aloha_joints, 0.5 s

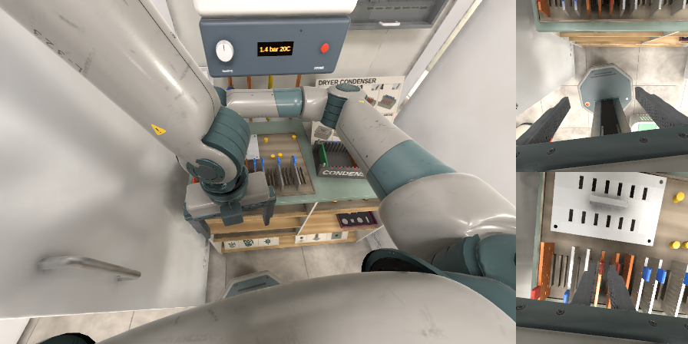R joints 81 16 -87 99 -107 92 -90, 604 -7 115, 14 -3 -99, -13 -99 1, 24. L joints 147 -5 -122 142 -60 29 -68, 281 -1 233, 0 0 -100, 0 -100 0, 128. Torso joints 757. Camera 128 -16 634, 59 -14 -80, -22 -97 0
[2.569, -0.090, -2.126, 2.478, -1.055, 0.507, -1.192, 1.00, 1.415, 0.288, -1.520, 1.727, -1.862, 1.607, -1.579, 0.19, 0.757]

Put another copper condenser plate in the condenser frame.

[2.569, -0.090, -2.127, 2.478, -1.056, 0.507, -1.192, 1.00, 1.412, 0.288, -1.521, 1.730, -1.870, 1.600, -1.577, 0.19, 0.757]
